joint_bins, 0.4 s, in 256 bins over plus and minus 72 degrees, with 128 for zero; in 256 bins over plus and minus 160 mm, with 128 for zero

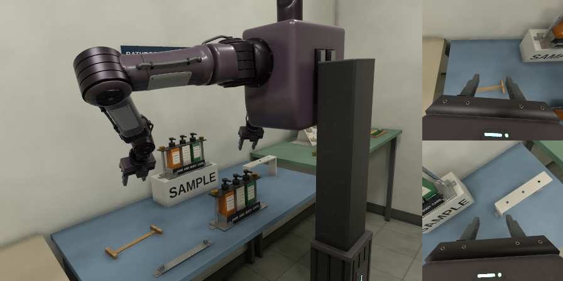R joints 106 53 -137 119 -50 -39 -2, 474 -286 241, 49 -20 -85, -48 -87 -7, 60. L joints 85 80 -118 117 -19 -27 -81, 505 313 246, 64 -9 -77, -14 -99 0, 60. Torso joints 919. Base. Camera -396 737 589, 72 -65 -22, -68 -73 -7

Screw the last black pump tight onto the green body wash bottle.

135 158 112 126 179 142 30 139 128 128 128 128 128 128 128 138 128 128 128 128
